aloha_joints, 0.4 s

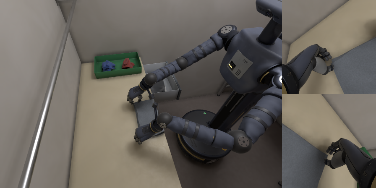R joints 56 0 -41 58 11 -79 31, 700 -59 846, -7 -12 -99, 100 0 -7, 23, tips 15 28 124, 21 66 126, 4 66 125, -13 67 122, -27 69 110. L joints 64 30 -65 69 51 -61 39, 698 184 845, -8 -12 -99, -100 0 8, 23, tips 15 -28 124, 21 -66 125, 4 -66 125, -12 -66 121, -28 -68 109. Torso joints 664. Base. Camera 784 537 1636, -13 -63 -76, -98 19 0
[1.124, 0.531, -1.143, 1.198, 0.898, -1.069, 0.689, 0.24, 0.015, -0.028, 0.124, 0.021, -0.066, 0.125, 0.004, -0.066, 0.125, -0.012, -0.066, 0.121, -0.028, -0.068, 0.109, 0.976, 0.007, -0.714, 1.018, 0.188, -1.386, 0.547, 0.24, 0.015, 0.028, 0.124, 0.021, 0.066, 0.126, 0.004, 0.066, 0.125, -0.013, 0.067, 0.122, -0.027, 0.069, 0.110, 0.664, 0.000, 0.000, 0.000]

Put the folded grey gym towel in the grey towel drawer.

[1.146, 0.540, -1.132, 1.238, 0.857, -1.071, 0.715, 0.24, 0.015, -0.027, 0.124, 0.021, -0.066, 0.125, 0.003, -0.065, 0.126, -0.012, -0.066, 0.121, -0.027, -0.068, 0.109, 0.985, 0.021, -0.701, 1.073, 0.175, -1.381, 0.560, 0.24, 0.015, 0.027, 0.124, 0.021, 0.067, 0.125, 0.004, 0.067, 0.125, -0.013, 0.067, 0.122, -0.027, 0.069, 0.110, 0.664, 0.000, 0.000, 0.000]
